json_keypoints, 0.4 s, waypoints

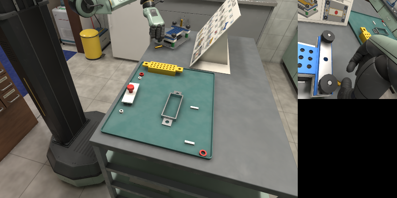R 420 323 932, 0 0 -100, 69 -72 0, 6, tips 22 38 128, 24 73 130, 8 53 89, -13 48 79. Camera 704 -603 1370, -24 69 -68, 94 34 1
{"arm": {"points": [419.8, 322.7, 1052.2, 410.5, 332.1, 932.2, 428.6, 313.1, 932.2], "thumb": [22.4, 37.5, 128.1], "index": [24.0, 73.0, 129.8], "middle": [7.8, 52.6, 89.0], "ring": [-13.3, 48.0, 79.4]}}

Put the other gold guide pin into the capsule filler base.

{"arm": {"points": [420.8, 322.6, 1021.7, 411.0, 332.1, 901.7, 430.8, 313.3, 901.7], "thumb": [22.3, 36.6, 128.7], "index": [23.9, 75.1, 130.9], "middle": [7.7, 52.7, 89.1], "ring": [-14.2, 48.3, 79.7]}}
